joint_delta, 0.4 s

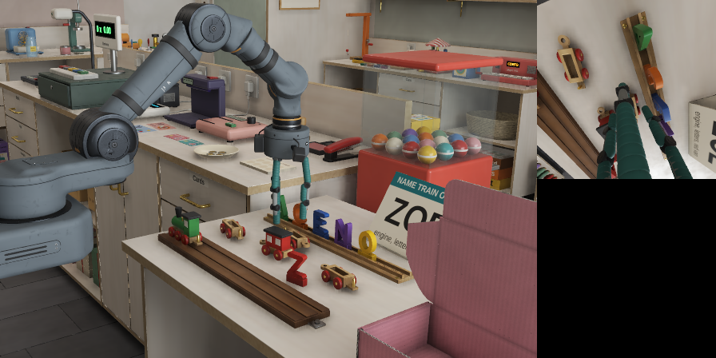R joints -5 9 40 90 -16 59 -132, 628 -10 69, 0 0 -100, 92 39 0, 63. Torso joints 730. Base. Camera -259 -1178 572, 56 78 -28, 81 -58 1

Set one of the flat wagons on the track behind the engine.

R503501533496511464507500
